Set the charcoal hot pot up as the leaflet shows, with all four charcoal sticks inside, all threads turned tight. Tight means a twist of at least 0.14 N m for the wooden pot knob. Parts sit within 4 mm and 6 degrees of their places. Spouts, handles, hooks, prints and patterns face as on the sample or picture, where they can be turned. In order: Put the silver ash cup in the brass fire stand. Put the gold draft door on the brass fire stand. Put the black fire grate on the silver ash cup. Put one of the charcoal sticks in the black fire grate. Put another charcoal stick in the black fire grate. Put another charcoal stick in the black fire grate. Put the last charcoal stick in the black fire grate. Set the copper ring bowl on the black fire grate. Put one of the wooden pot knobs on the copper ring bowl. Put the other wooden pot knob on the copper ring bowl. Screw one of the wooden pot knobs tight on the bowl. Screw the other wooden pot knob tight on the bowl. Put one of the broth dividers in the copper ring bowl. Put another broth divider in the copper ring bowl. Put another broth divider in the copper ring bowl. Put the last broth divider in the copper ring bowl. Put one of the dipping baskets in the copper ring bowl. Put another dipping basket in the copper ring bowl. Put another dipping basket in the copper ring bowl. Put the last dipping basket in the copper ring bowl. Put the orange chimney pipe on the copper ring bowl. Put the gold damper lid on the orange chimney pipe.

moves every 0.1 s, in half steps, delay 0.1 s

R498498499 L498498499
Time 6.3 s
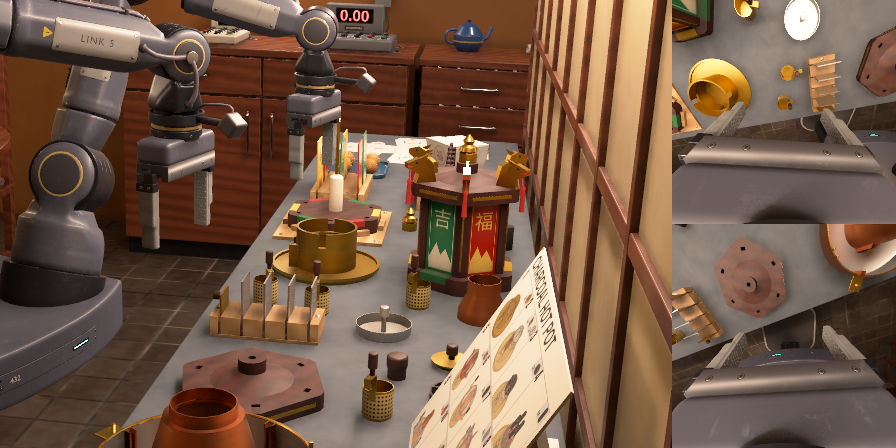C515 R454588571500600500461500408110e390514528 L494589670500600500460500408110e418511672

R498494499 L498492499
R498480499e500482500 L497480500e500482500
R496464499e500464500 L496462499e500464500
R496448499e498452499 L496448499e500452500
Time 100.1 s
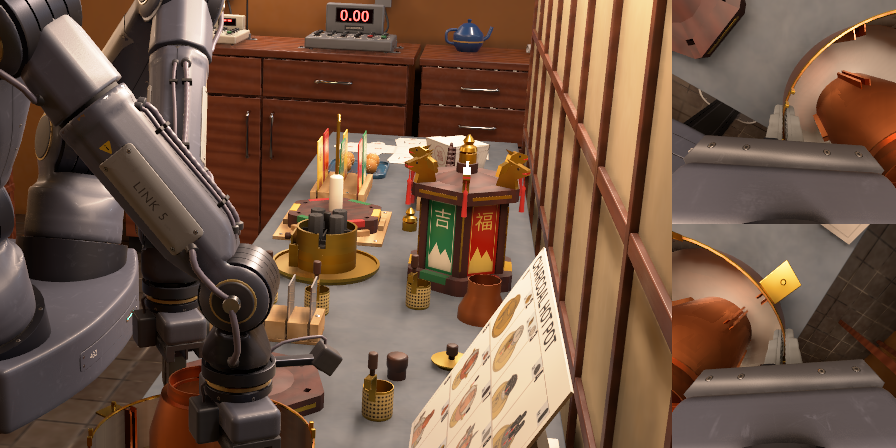C515 R484627476500600500541500409004e434509479 L460626530500600500540500409004e454512582

R457440509500528500500 L506442531500526500500
R450446512500532500500 L508442532500530500500
R446446514498532499500 L508442532498532499500
R445444515498534499500 L509444530498532499500
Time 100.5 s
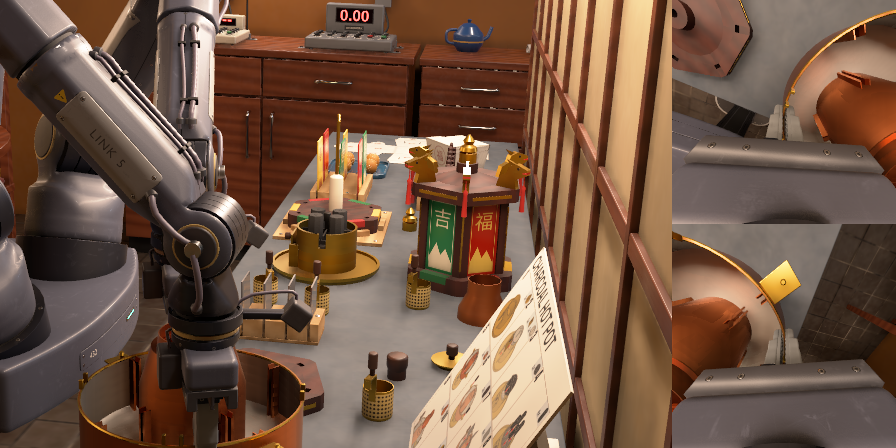C515 R475615478500600501522501403004e423501483 L462615535500600501522501402004e454506593

R445448515498532499500 L509448527497532500500
R446450516498532499500 L510450526497530500500
R451452517498530499500 L508452522498528499500
R462462513498522499500 L506462518498522499500
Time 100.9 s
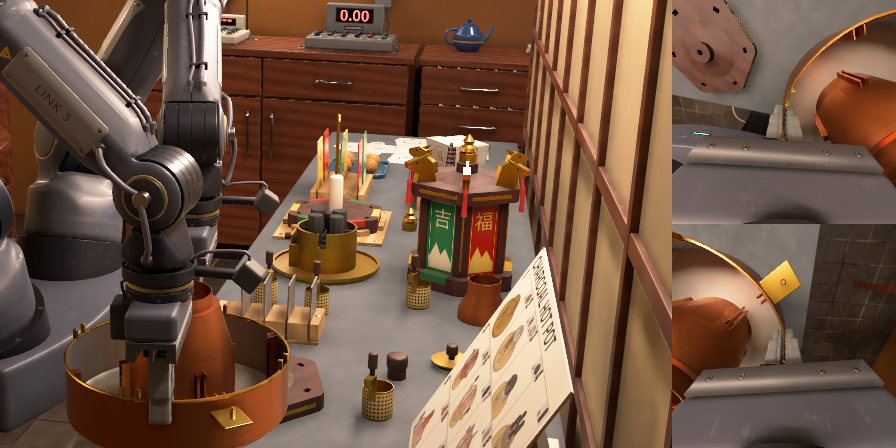C515 R464606482500600501500501400004e409494489 L464605540500600501500501400004e454502603

R471470511498516499500 L506470512497516500500
R483482505497510500500 L504482508
hold
R498494499
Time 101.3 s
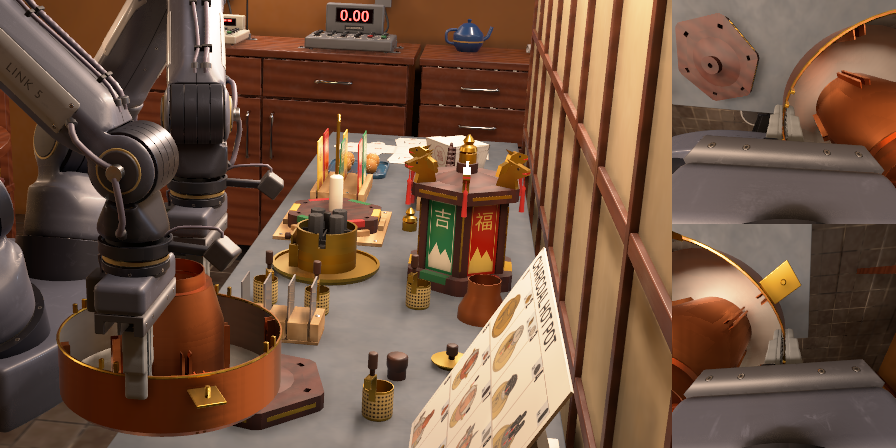C515 R459602484500600501490501400004e401492493 L465601542500600500490500401004e454500607

L499492502498500499500
hold
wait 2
B500504500
B501510500
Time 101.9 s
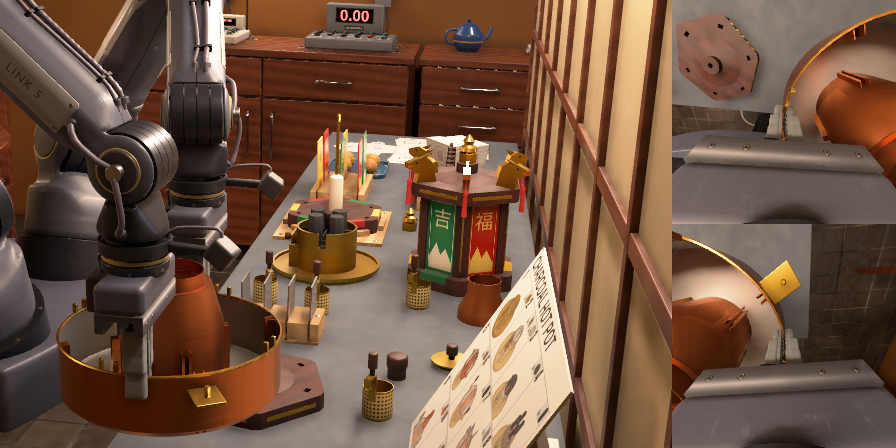C515 R459602484500600501490501400004e400492493 L465601542500600501490501401004e454500607

B502518500
B502526500
B503533500
B503541501
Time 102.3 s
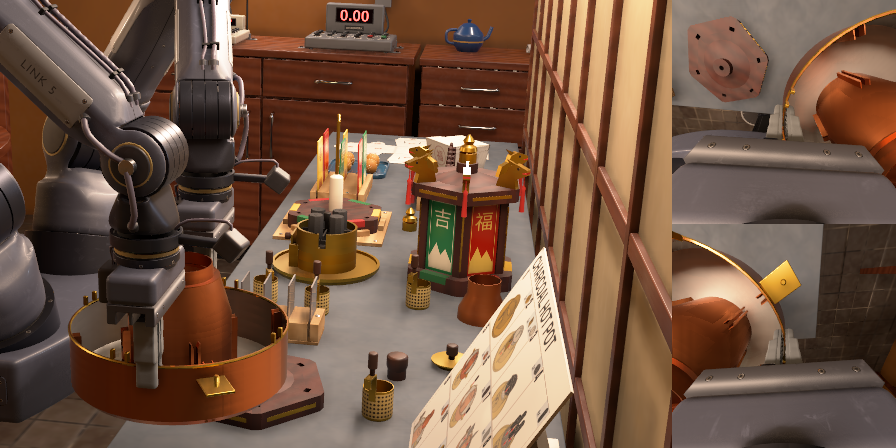C515 R460602490500600501490501400004e402492500 L467601548500600500490501401004e455500614

B504547501
B504553501
B505558500
B505562500
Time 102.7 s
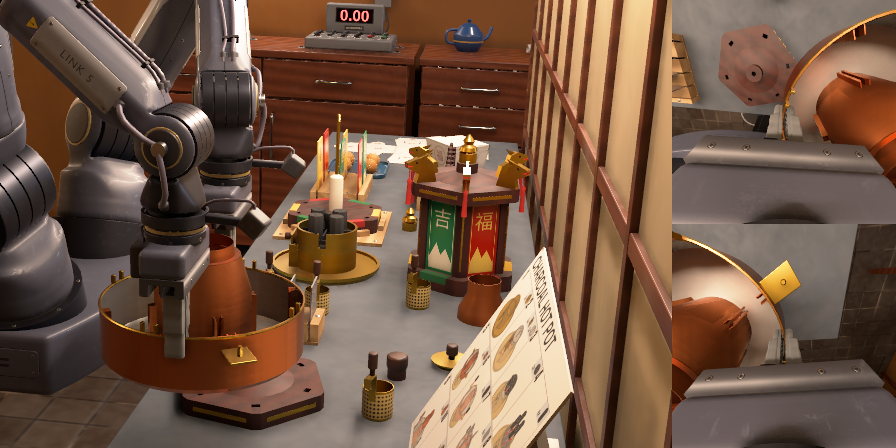C515 R465602512500600501490501400004e406492518 L471601570500600500490501401004e459500633

B506566501
B506569501
L499494502 B506573501
B506575500
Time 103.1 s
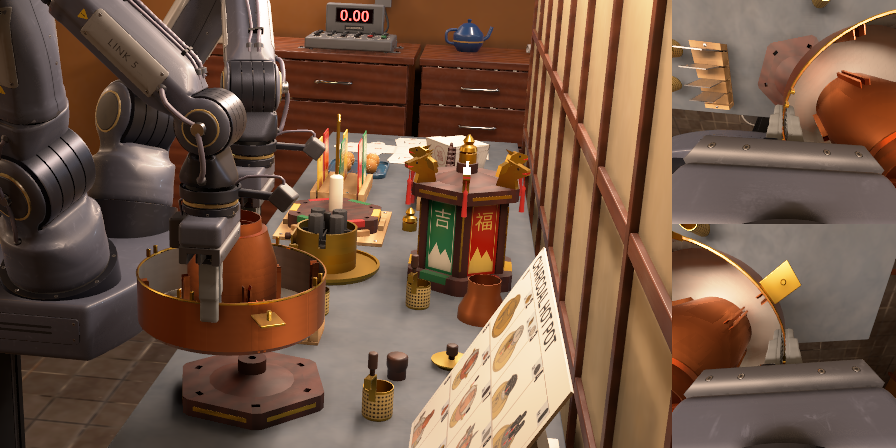C515 R471602539500600501491501400004e411492545 L476601597500600501490501400004e464500659

B507577501
B507576501
B506574501
B506574500
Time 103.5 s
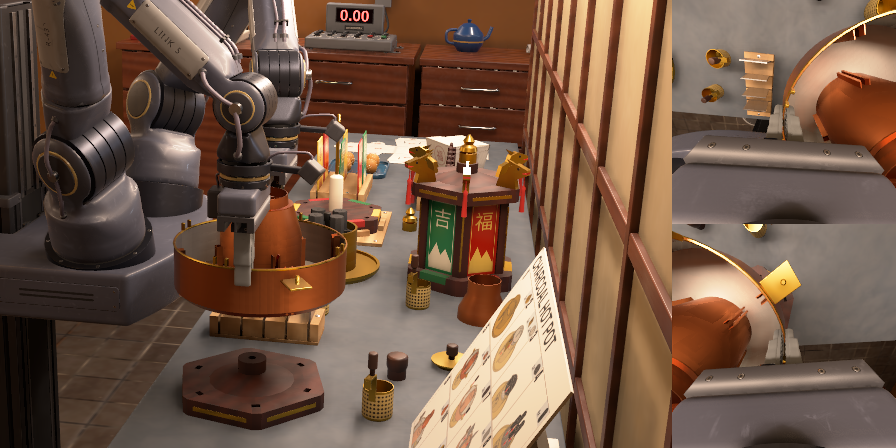C515 R476602566500600500491500400004e417492575 L482601625500600500490500400004e470500690

B506571501
B506568501
B505563501
B505561500
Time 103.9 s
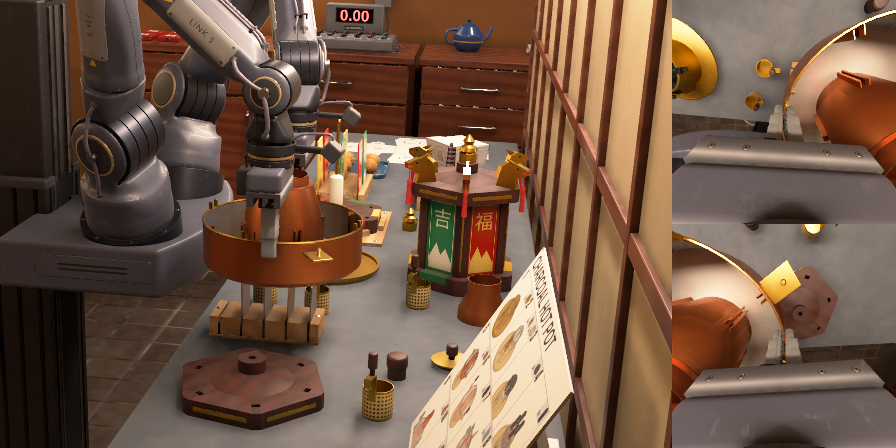C515 R482602595500600500491500400004e423492604 L488601654500600500491500400004e476500719

B505555500
B504548501
B504542501
B503536500
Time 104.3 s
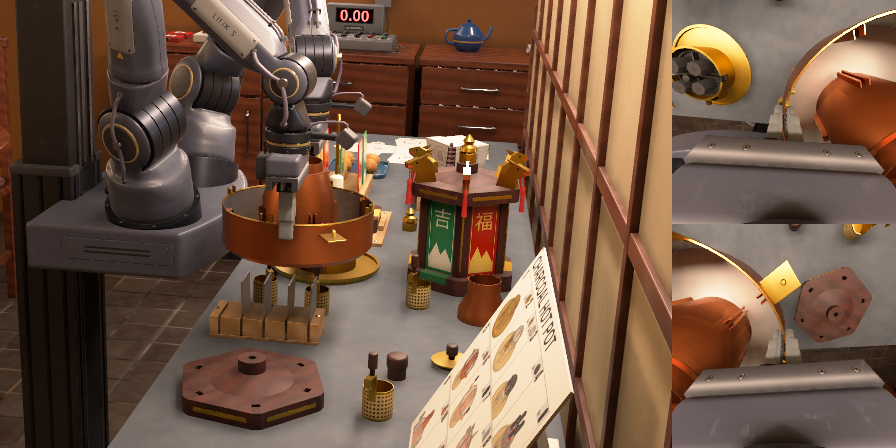C515 R487602620500600501491501400004e428492627 L493601679500600500491500400004e481500741

B502528500
B501522500
B501513500
hold
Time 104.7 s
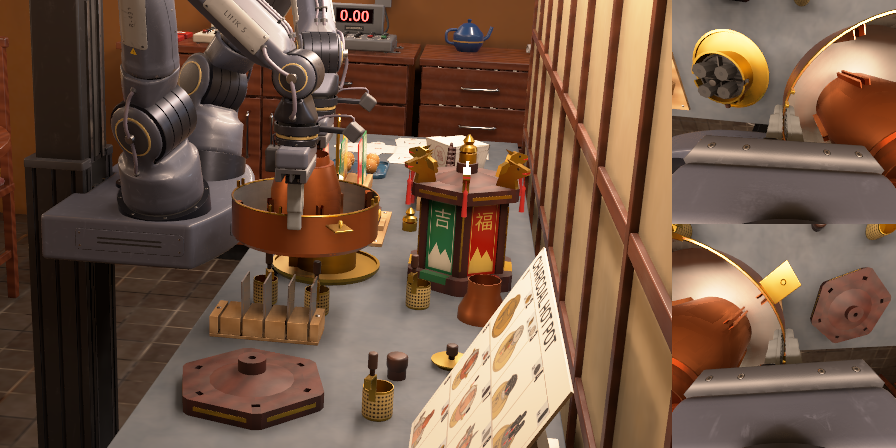C515 R489602631500600500491500400004e430492640 L495601690500600500491500400004e483500754

hold
hold
hold
hold
